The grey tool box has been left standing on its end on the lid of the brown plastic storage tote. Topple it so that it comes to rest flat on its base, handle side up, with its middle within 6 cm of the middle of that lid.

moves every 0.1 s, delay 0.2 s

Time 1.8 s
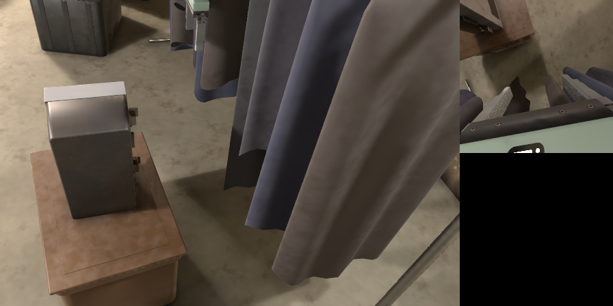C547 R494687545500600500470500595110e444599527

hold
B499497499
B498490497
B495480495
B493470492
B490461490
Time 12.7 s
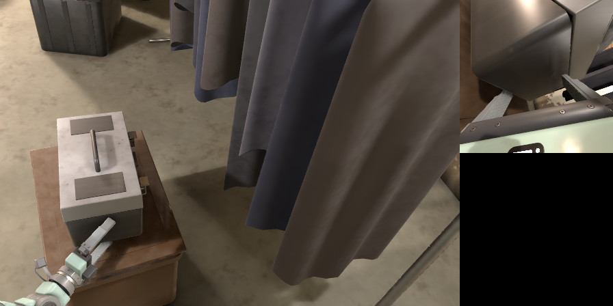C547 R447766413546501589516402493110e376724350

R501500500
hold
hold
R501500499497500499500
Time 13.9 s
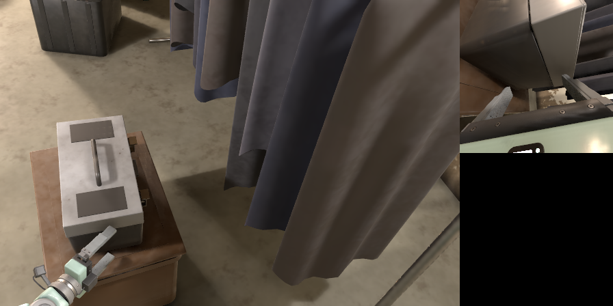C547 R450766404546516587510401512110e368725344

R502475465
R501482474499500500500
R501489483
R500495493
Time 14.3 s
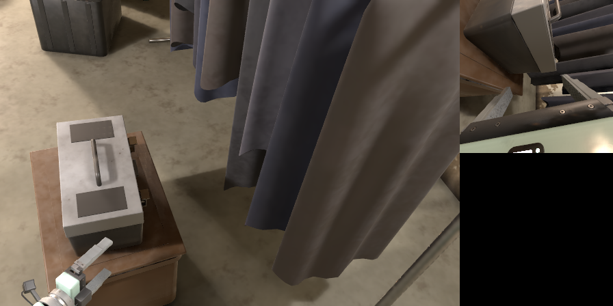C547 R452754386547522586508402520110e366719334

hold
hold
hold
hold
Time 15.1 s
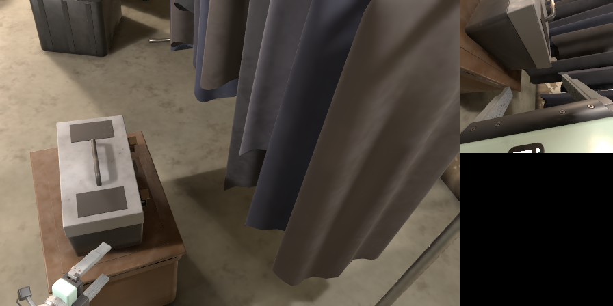C547 R452751381547522586508402521110e366717331

hold
hold
hold
hold
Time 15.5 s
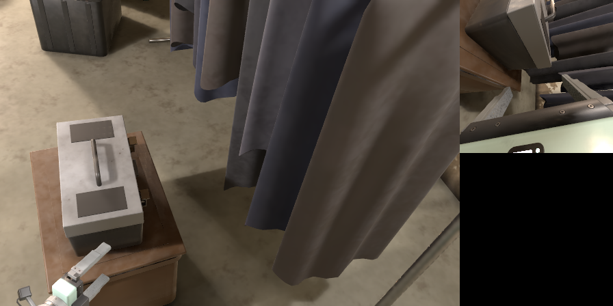C547 R452751381547522586508402521110e366717331

done
